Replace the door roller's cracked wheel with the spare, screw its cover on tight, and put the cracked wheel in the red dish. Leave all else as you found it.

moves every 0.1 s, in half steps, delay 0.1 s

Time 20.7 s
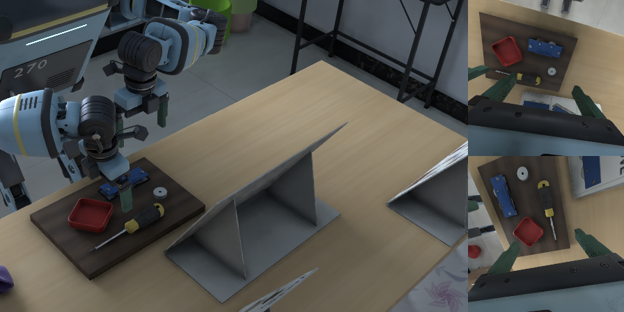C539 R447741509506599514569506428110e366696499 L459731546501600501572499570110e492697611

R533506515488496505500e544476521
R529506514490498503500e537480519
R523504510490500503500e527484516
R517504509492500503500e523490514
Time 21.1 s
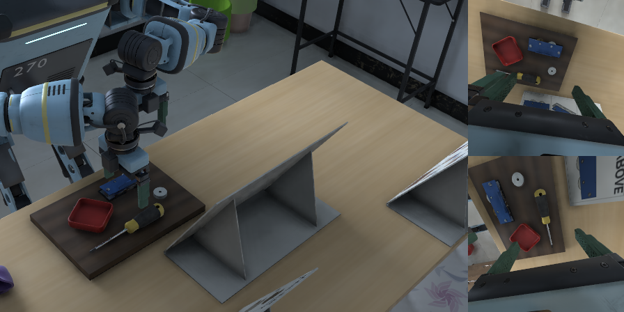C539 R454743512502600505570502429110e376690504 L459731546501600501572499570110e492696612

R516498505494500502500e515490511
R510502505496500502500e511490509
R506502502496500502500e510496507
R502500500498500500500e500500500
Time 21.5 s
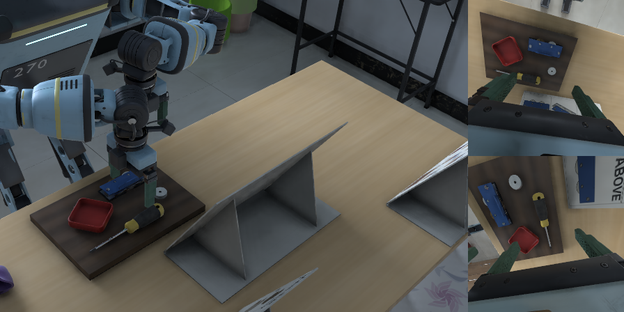C539 R457743513500600500570500429110e380688507 L459730546501600501572499570110e492697611

R500502500
hold
hold
hold
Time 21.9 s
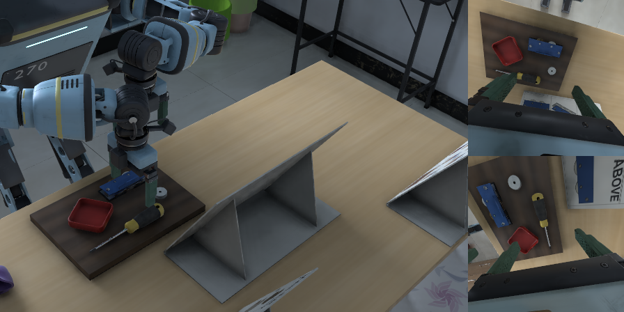C539 R457743513500600500570500429110e381687507 L459730546501600500572499570110e492697611

hold
R500510500500500500460 L505496508496500504460e513490515
R500520500500500500460 L515490519491500509460e531478540
R500538502500500500460 L527480538485500517460e551476572
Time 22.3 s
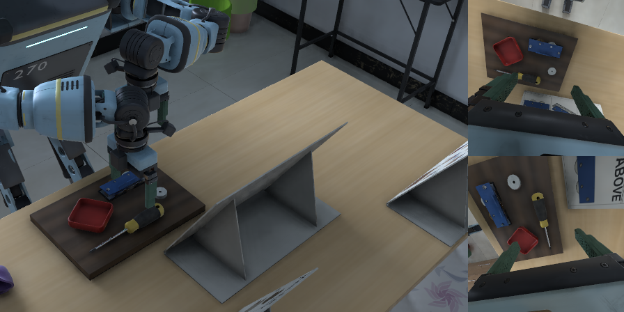C539 R457745513500600500570500428110e381688507 L460730547499600498572502570099e493697613

R500552502 L538470553476500524463e563494599
R500560500 L547464566472500530500
R502554500500500500460 L551458572469500532500
R500542500500500500460 L550458576469500534500
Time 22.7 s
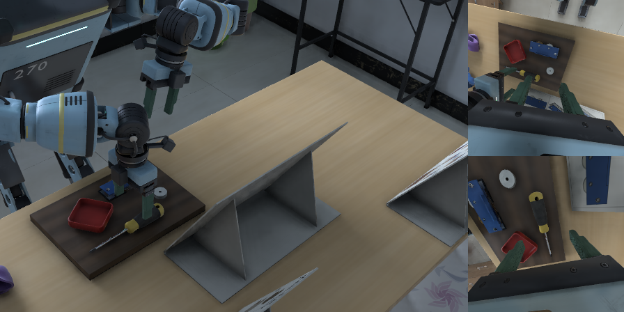C539 R457756513500600500570500428082e381693506 L469723559480596480569528567055e506696633

R500524500498500500470 L550458576469500534500
R500512500 L549460570472500530500
L541464561474500526500
L529476542483500519500
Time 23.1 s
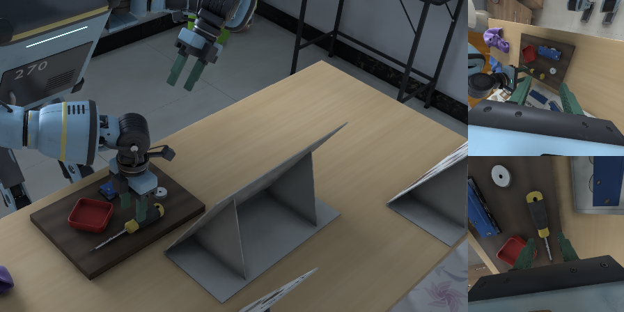C539 R457761513500600499570500428045e382697506 L479714575459581459558558557055e512704662

L518486525491500511500
L509494511496500506500
hold
L500500500
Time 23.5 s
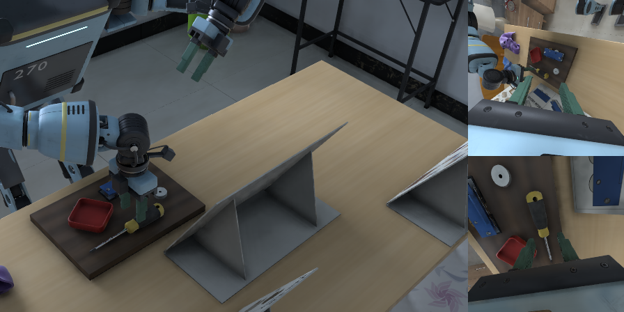C539 R457761513500600499570500428045e381697506 L482711580453575453554567552055e512707674

hold
hold
R498508502
R494516504
R492530503500502500500
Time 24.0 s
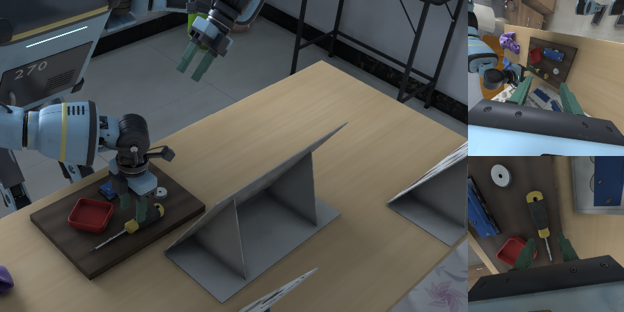C539 R457762514500600500570500428045e381697506 L482711580453575453554566552055e512707674

R494538504
R496542504e502516500
R498540500e504512502
R500532500
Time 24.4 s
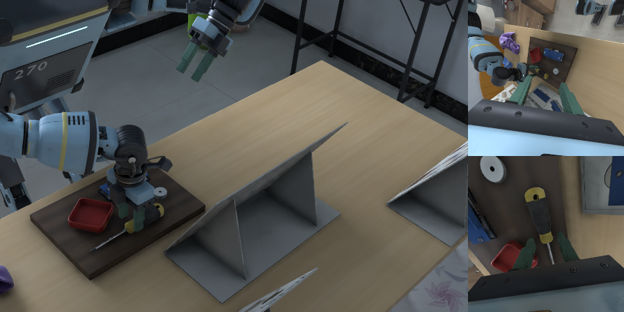C539 R456770514500600499569500428045e381701506 L482711580453575453554566552055e512707674

R500522500
R498512500
hold
R500500500
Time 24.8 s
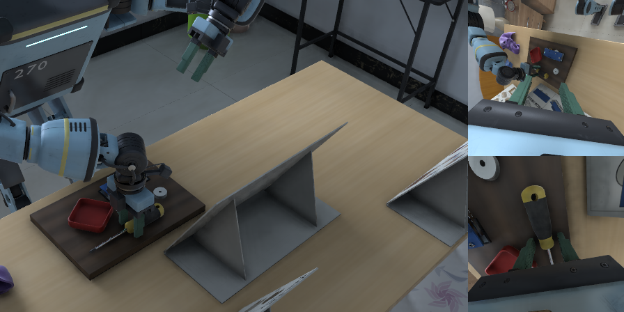C539 R456774514500600500569500428045e381703506 L482711580453575453554566552055e512706674

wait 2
R500500500500500500460
R500500500500500500460
R500500500500500500460
hold
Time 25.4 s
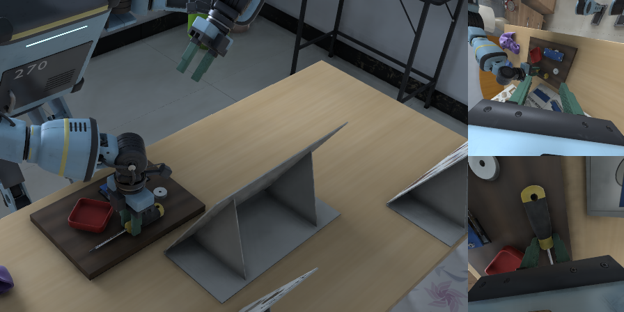C539 R456774514500600499569500428027e381703506 L482711580453575453554566552055e512706674

hold
hold
R500488500
R500474500
R500454502
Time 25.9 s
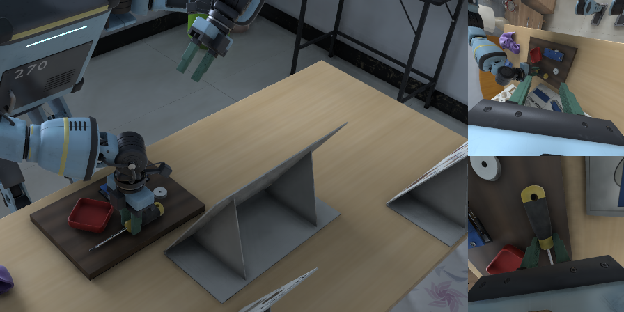C539 R456773514500600500569500428027e381702506 L482711580453575453554566552055e512706674

R497438510502502498500
R495430536515500485500 L500500500
R491430562528498472500e442482471 L498500498
R488430573535498467500 L491496491
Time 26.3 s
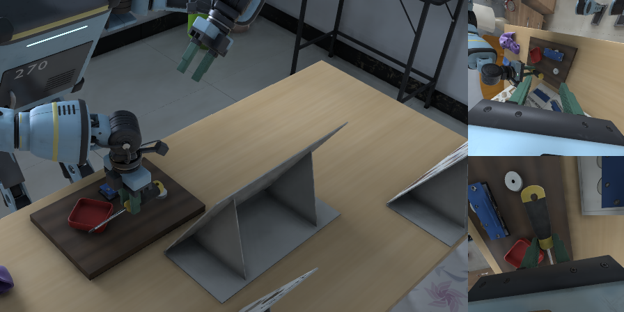C539 R455759520508599507569500428027e377698504 L483711580453575453554566552055e512706674

R488428581537498465500 L479492484
R487428585537498463500 L460486469
R488428583537498463500 L443478456
R486432575535500467500e443516486 L436476451500500502500
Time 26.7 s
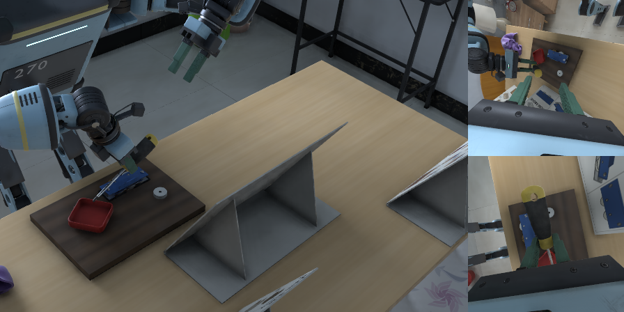C539 R452741540536586535570500429027e359699497 L474708574453575453554566552055e512705665

R489440565530500470500e457514491 L439478453500498502500
R492456548522498478500e466512493 L457482465
R496474528513498487500 L474488478
R499490514506500494500 L489496491
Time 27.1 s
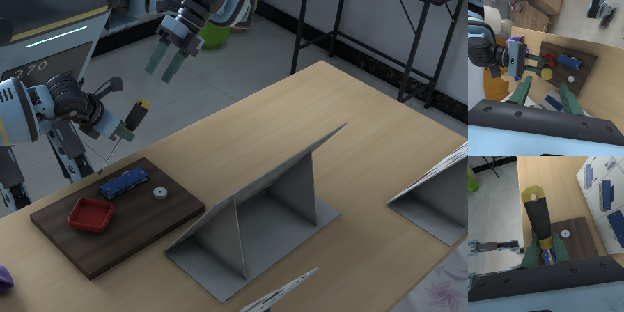C539 R449732550549573548570500429027e352701495 L465704566453575453553566553055e512703655

R500498504
hold
hold
hold
L496508496
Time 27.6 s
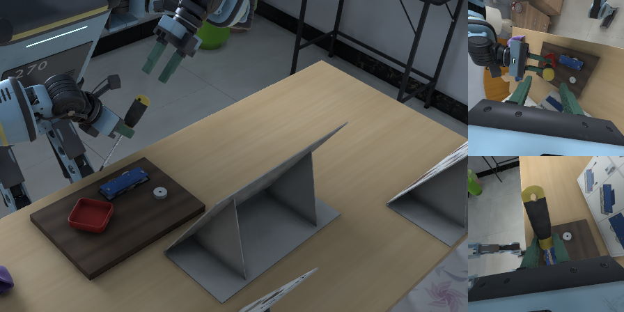C539 R449731551550571549570500429027e351701495 L464704565453574453553567553055e512702654

L491520489
L485538481
L478552474502500502500
L472556470
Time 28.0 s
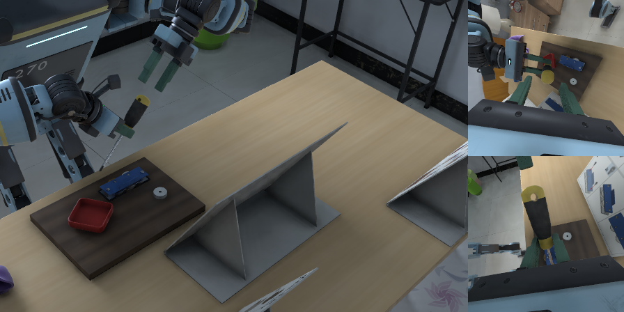C539 R449731551550571549570500429027e351701495 L461712562452574453552567553055e511706651

L470554468
L468552469
L468548471
L478534478
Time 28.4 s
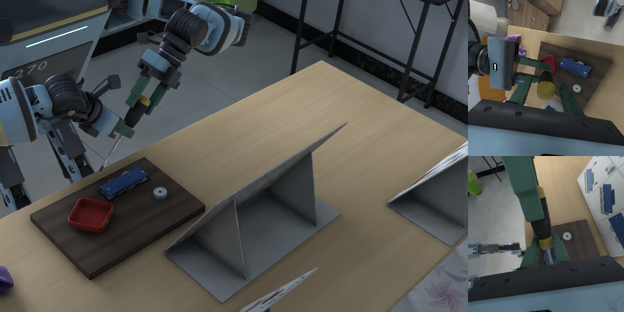C539 R449731551550571549570500429027e351701495 L455722555452575454552567553055e510711647

L487520487
L494510494
L498504498
hold
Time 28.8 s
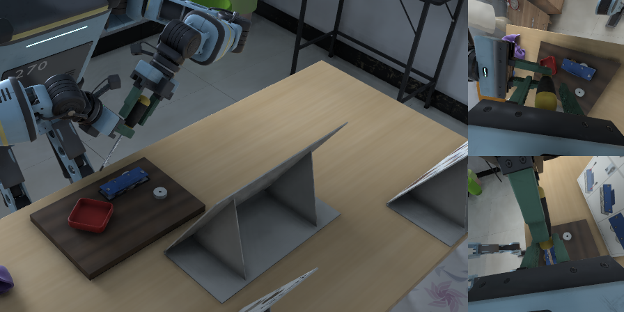C539 R449731551550571549570500429027e351701495 L452726553452574453552567553055e508713643

L500500500500500500460
L500500500500500500460
L500500500500500500460
L500500500500500500460
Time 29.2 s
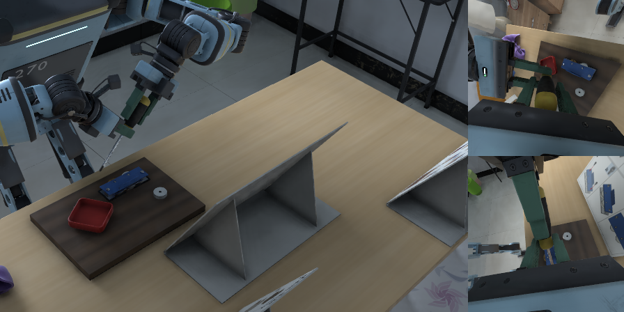C539 R449731551550571549570500429027e351701495 L452726553452574453552567553033e508713643

hold
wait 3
R500500500500500500528
hold
hold
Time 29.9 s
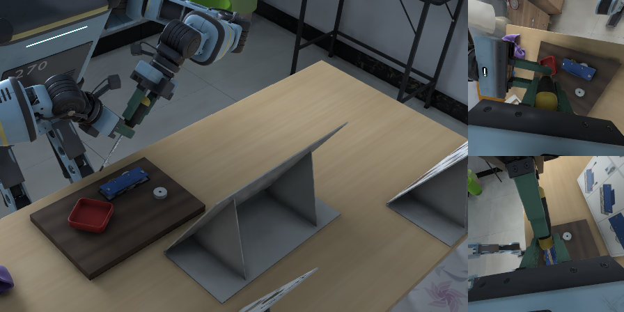C539 R449731551550571549570500429036e351701495 L452726553452575453552567553029e508713643

hold
hold
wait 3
R494490494
R485478485
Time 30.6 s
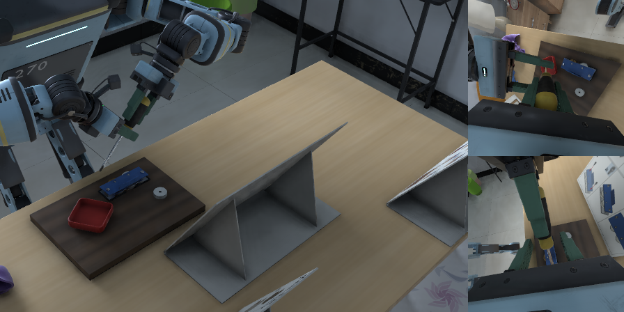C539 R449731551550571549570500429055e351701495 L452726553452575453552567553029e508713643

R468460469
R453454456502500500515 L498498500500500498500
R442486445 L490496495507506487500
R434530441e418520500 L483496489514512473500
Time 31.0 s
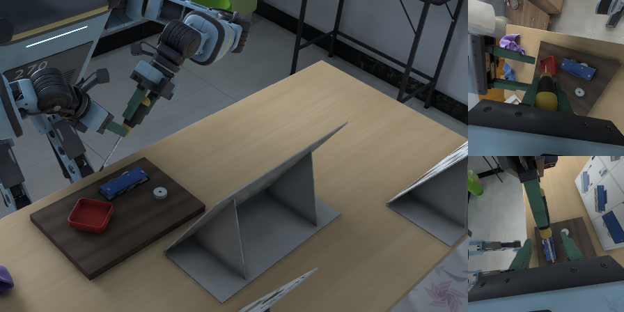C539 R441723543550571550570500429067e339700494 L452726553453576454554565553029e508711641

R434562443e419526506 L473498480523516462500e472434416
R438576447e425530510 L468500475530520454500e454420398
R446574452e435526513 L464504471530522454500e438424393
R451570458e447520512 L462514471531522456500
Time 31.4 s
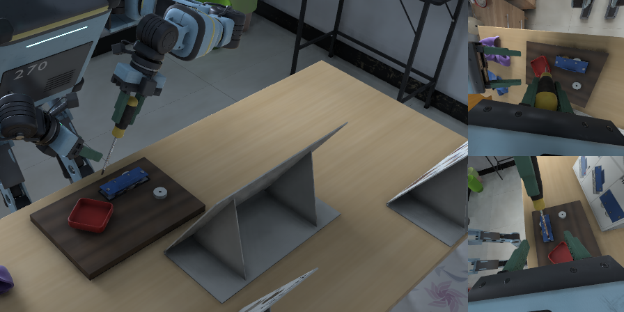C539 R429734532550571550570500429070e326705495 L447725549471591472574540554029e502700626

R464548469e465512509 L466518471531522460500
R477528480 L470522476527520466500
R491512491 L483526487515512481500
L496526498
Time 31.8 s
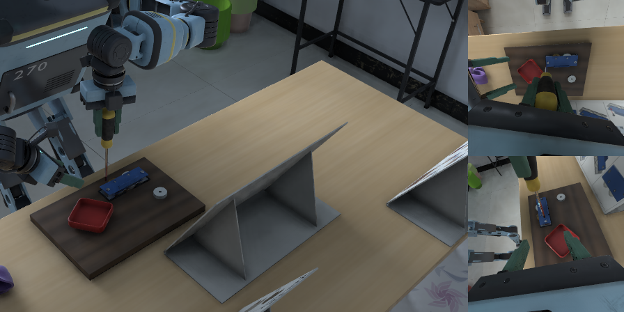C539 R421745525551570550570500429070e317708498 L439729543497600498589503546029e485690605

L502516502500500500500
R502500502
hold
hold
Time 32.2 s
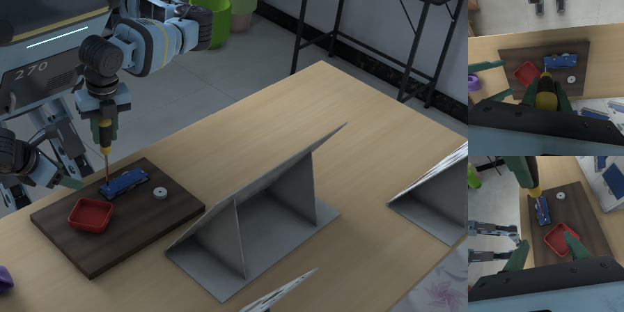C539 R421746525550571550570500429070e316708498 L439733542500600500590500544029e484691603

hold
hold
hold
L502506500
L504514502
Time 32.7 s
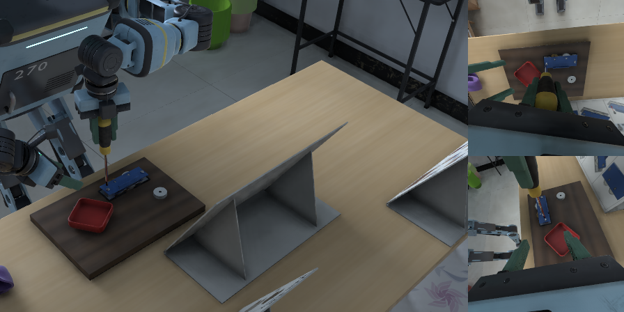C539 R421746525550571550570500429070e316708498 L439733542500600500590500544029e484691603

L504518502
L502516500498492500500
L500510500500454502500
L500506500500412500500
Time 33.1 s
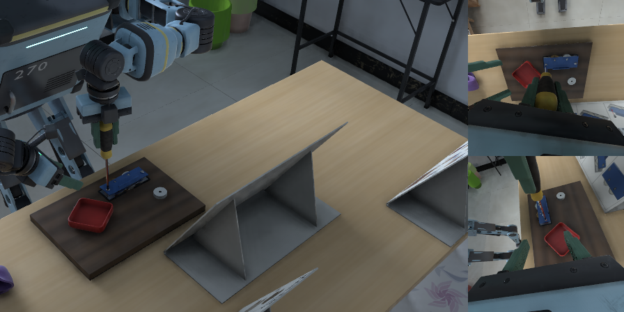C539 R421746525550571550570500429070e316708498 L439736543500600499586501551029e485693604

L500504498502394500500
L500504498502392500500
L500504500500392500500
L500504500500392500500
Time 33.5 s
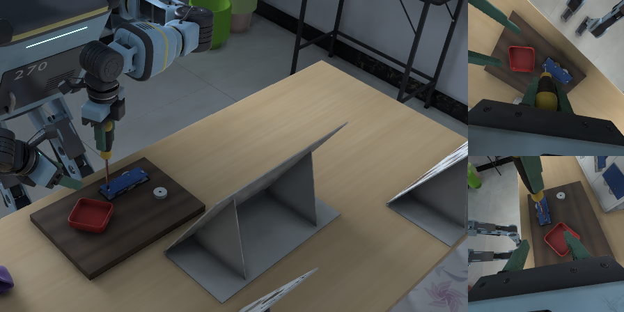C539 R421746525550571550570500429070e316708498 L439736542500600500525500597029e484692604

L502504498500390502500
L502504498500390502500e500486502
L500504500500392500500
L500504500502392500500
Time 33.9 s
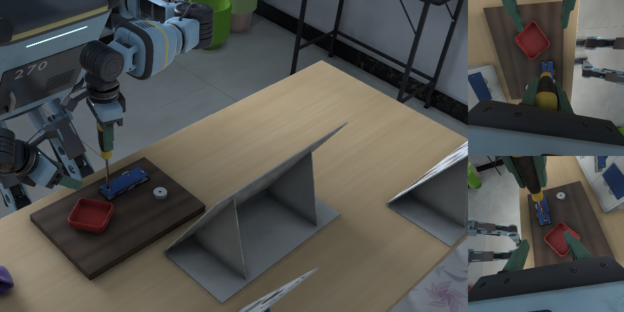C539 R421746525550571550570500429070e316708498 L439736542500600499445501584029e484690604

L500504498502392500500
L502504500500392500500
L502504500500390500500
L502504500500390502500
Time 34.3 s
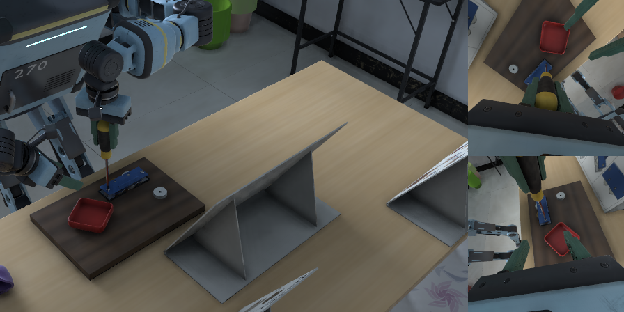C539 R421746525550571550570500429070e316708498 L439736542501600500401501516029e484688604

L500504500500392500500
L500504500502392500500
L502504500502392500500
L502504500500392502500
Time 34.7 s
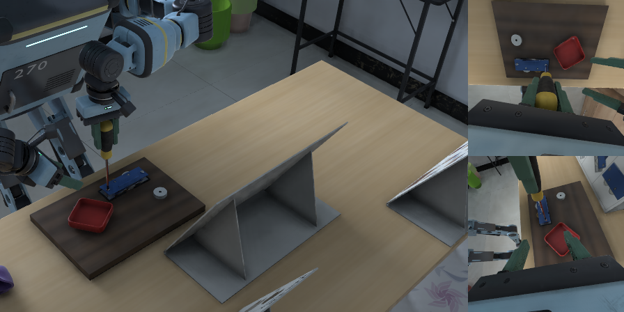C539 R421746525550571550570500429070e316708498 L440736542501600500422501437029e484686605

L500504500500392500500e500486504
L500504500502392500500
L500504500502392500500
L500502500500400500500
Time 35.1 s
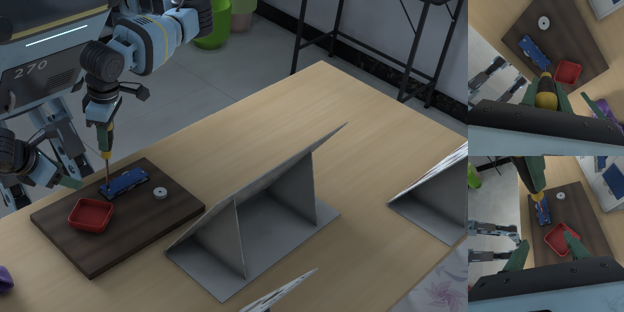C539 R421746525550571550570500429070e316708498 L440736542500600501504501400029e483683605

L500494500
L500486500500504500500
L500486500500556500500
L500492500500594500500
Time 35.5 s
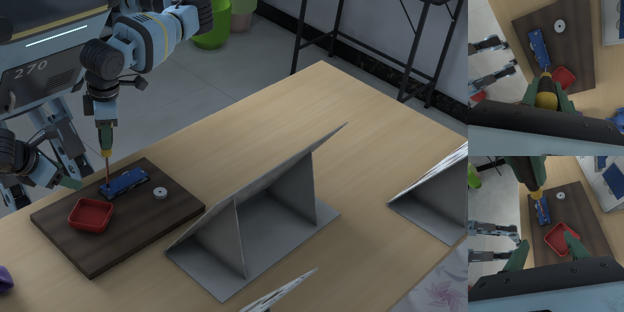C539 R421746525550571550570500429070e316708498 L440734542500600501508501400029e483682605

L500498498500610500500
L500500498498610500500
L500500500498610500500
L500500500498612498500
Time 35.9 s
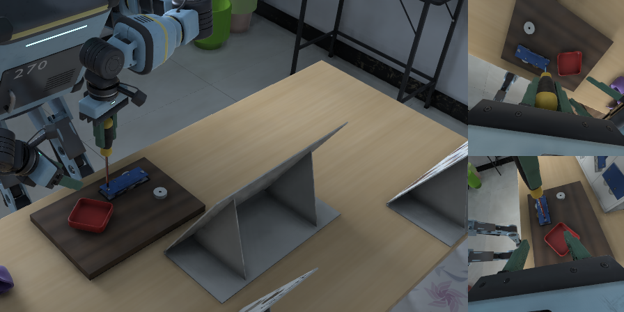C539 R421746525550571550570500429070e316708498 L440734542500600500431500428029e484685605

L500500500500612498500
L498500500500612500500
L498500500500610500500
L500500500498610500500
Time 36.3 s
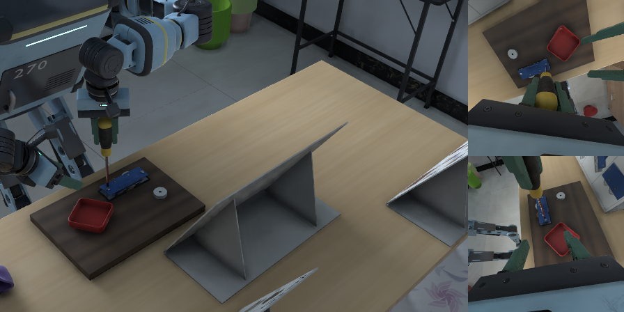C539 R421746525550571550570500429070e316708498 L440734542501600500400501505029e484688604

L500498500498610500500
L500498500500612500500
L498500500500612498500
L498500500500610498500
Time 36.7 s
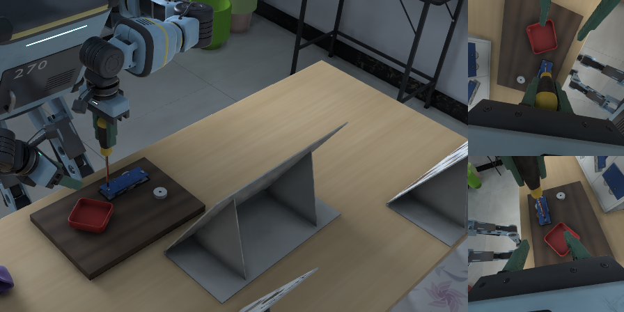C539 R421746525550571550570500429070e316708498 L440734542500600500430500572029e484689604

L500500502500612500500
L500500502500612500500
L500500500498612500500
L500500500498610500500
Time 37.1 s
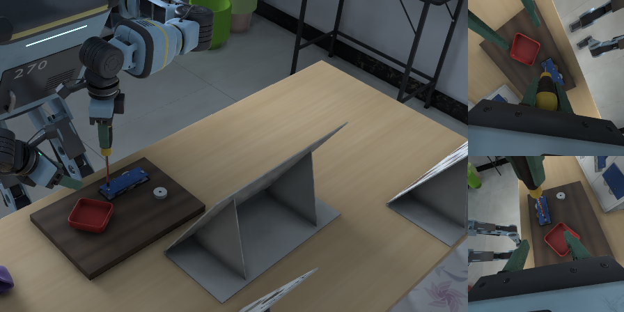C539 R421746525550571550570500429070e316708498 L439734542500600499509501600029e484691604

L500500502500610498500
L500500502500612498500
L500500500500612500500
L502498500500604500500
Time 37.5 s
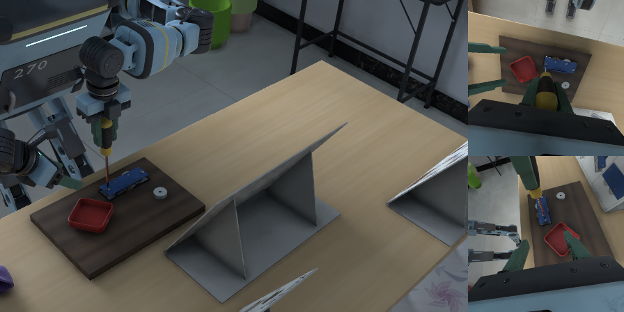C539 R421746525550571550570500429070e316708498 L439734543500600499581501559029e484693604

L502498500500564500500
L500500500500522500500
hold
hold
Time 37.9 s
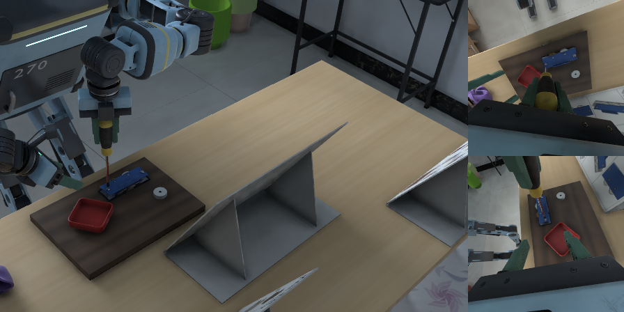C539 R421746525550571550570500429070e316708498 L440734543499600500597501523029e484694604

hold
L500510500
L500518500500492500500
L500514500500452500500e502500500
L500504500500410500500e502490502
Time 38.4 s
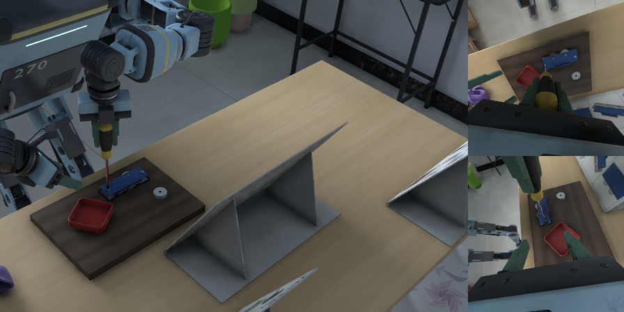C539 R421746525550571550570500429070e316708498 L439736543499600500592501538029e484694604

R500500500500498500500 L500504500500390500500
L500504498502386500500
L500504498502384500500
L500504500500386500500
